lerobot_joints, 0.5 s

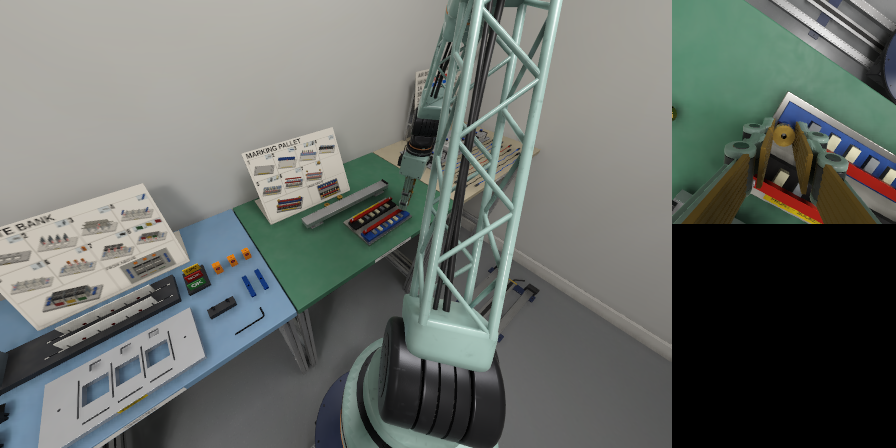R joints 49 37 115 0 28 -74, 487 -518 71, 0 0 -100, -43 90 0, 24. Torso joints 146. Camera 45 162 717, 56 -41 -72, -59 -81 0
{"j1.pos": 48.7, "j2.pos": 37.3, "j3.pos": 114.7, "j4.pos": 0.1, "j5.pos": 27.9, "j6.pos": -74.0, "grip.pos": 14, "t1.pos": 145.6}

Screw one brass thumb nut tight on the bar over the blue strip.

{"j1.pos": 48.6, "j2.pos": 37.4, "j3.pos": 114.6, "j4.pos": 0.0, "j5.pos": 28.0, "j6.pos": -66.6, "grip.pos": 0, "t1.pos": 145.7}
